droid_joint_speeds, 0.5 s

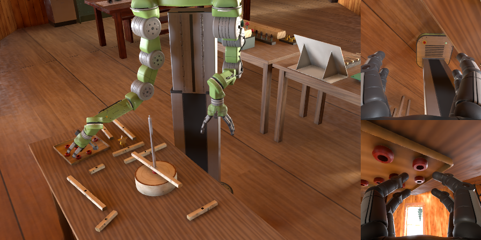R joints 40 -5 20 65 121 75 141, 327 -583 53, -11 -63 -77, 99 -16 0, 42, tips 18 -29 146, 18 29 147, -18 29 147, -18 -29 147. L joints -8 -57 48 114 131 133 -131, 251 172 187, 0 0 -100, 0 -100 0, 126, tips 18 74 147, 18 -74 147, -18 -74 147, -18 74 147. Torso joints 830. Base. Camera 1833 368 1131, -85 -21 -48, -20 98 -6

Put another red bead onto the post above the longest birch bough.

[0.00, 0.09, -0.09, -0.12, 0.00, -0.12, 0.13, 0.67, 0.000, 0.000, 0.000, 0.000, 0.000, 0.000, 0.000, 0.000, 0.000, 0.000, 0.000, 0.000, 0.00, 0.00, 0.00, 0.00, 0.00, 0.00, 0.00, 0.00, 0.000, 0.000, 0.000, 0.000, 0.000, 0.000, 0.000, 0.000, 0.000, 0.000, 0.000, 0.000, 0.000, 0.000, 0.000, 0.000]
